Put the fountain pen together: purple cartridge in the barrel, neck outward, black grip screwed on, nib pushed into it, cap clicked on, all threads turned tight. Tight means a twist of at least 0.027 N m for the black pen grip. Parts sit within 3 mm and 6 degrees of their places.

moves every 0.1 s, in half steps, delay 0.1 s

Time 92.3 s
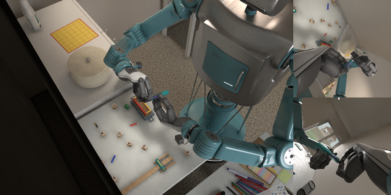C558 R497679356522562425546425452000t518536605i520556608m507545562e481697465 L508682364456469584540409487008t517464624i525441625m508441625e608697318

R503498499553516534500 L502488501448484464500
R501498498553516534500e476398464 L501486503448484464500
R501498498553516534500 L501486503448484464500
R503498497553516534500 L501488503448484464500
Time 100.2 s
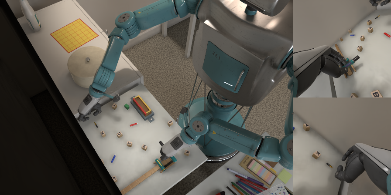C558 R436744380500600500416500446010t517529607i518564607m507544574e478690464 L519743336497600507584498554007t517463623i525441625m508440625e605680312

L502534496
L500528500500500500500
L500520500
L500514500
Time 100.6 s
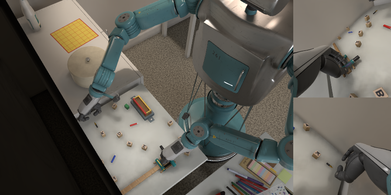C558 R436744380500600500416500446010t517529607i518564607m507544574e478689464 L519749335496600506585500553007t517463623i525441625m508440625e605683313

L500508500
hold
hold
Lt502486495i498508498m499508497
Lt500499500i500501500m500501500
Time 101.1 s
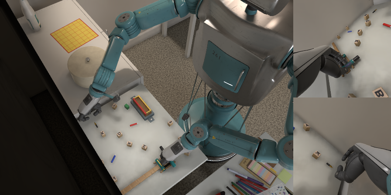C558 R436744380500600500416500446010t517529607i518564607m507544574e478689464 L519750335496600506585500553008t517463623i525440626m508440625e605683313

Lt500501500i500499500m500499500
Lt500501500i500499500m500498500
Lt500501500i500498500m500497500
Lt500502499i500497499m500496500
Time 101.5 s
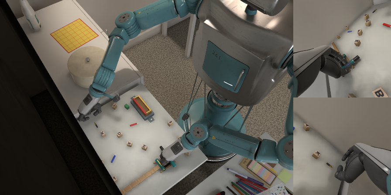C558 R436744380500600500416500446010t517529607i518564607m507544574e478689464 L519750335496600506585500553012t516466624i525438626m507439625e605683313

Lt500502499i500497499m500495500
Lt500502499m501495501
L500502500498500499500m501494502
L497504501495498496500
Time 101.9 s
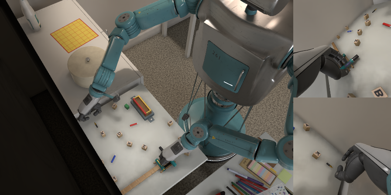C558 R436744380500600500416500446010t517529607i518564607m507544574e478689464 L519751335496600505585501553016t516468623i525436625m508438624e605684313

L497506503494498493500t500500501m501494503
L497508503494498493500i500500501m501493503
L497508501493498495500i500499501
Lm501492503
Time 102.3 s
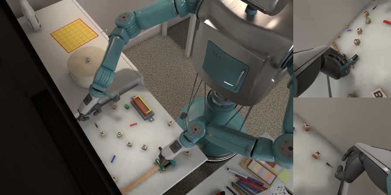C558 R436743380500600500416500446010t517529607i518564607m507544574e478689464 L518751335499600500584501554016t516468624i524437625m508437624e602683315

hold
Li501497501
Li501496501
Lm500496502
L500508500
L500506500i501495501
Lm500497502
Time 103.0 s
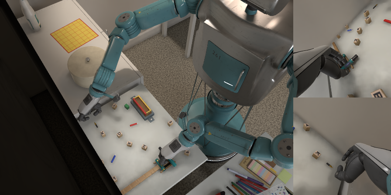C558 R436744380500600500416500446010t517529607i518564607m507544574e478689464 L518751336500600499584501554017t516468624i524437625m508435625e602683315

Li501495501
Li501496501
L502506501i500501500
Li500503499
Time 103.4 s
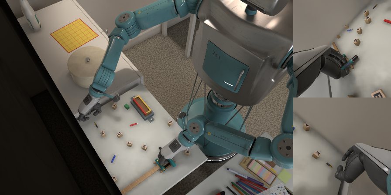C558 R436744380500600500416500446010t517529607i518564607m507544574e478689464 L518751336500600499584501554020t516468624i525433626m507435625e602683315

Lt499497500i499508499m499504500
Lt499497501m499505500
Li499505500m499506500
Lt500499500i499501500m500502500
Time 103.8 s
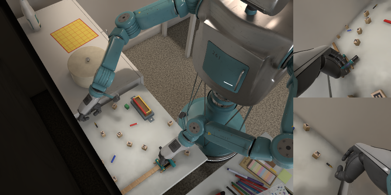C558 R436744380500600500416500446010t517529607i518564607m507544574e478689464 L518750336500600499584501554013t515467625i525439626m507438626e601683315

Lt501490496i498505498m499505497
Lt502479491i498510496m499510495
Lt503471487i497515494m499515493
hold
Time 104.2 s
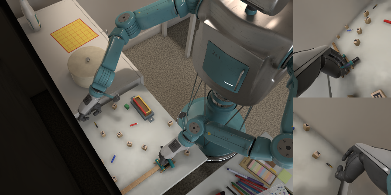C558 R436744380500600500416500446010t517529607i518564607m507544574e478689464 L518751336500600499584501554009t514463623i524441625m506438625e601683315

Lt504475489
hold
Lt505476489
hold
hold
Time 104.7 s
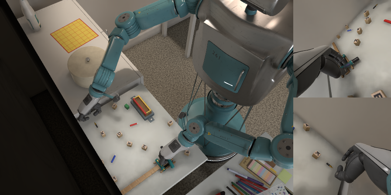C558 R436744380500600500416500446010t517529607i518564607m507544574e478689464 L518751335500600499584501554008t514463623i523440625m507438625e601683315

Lt507476489i499512495m499513494
hold
hold
Lt505477490m499513495
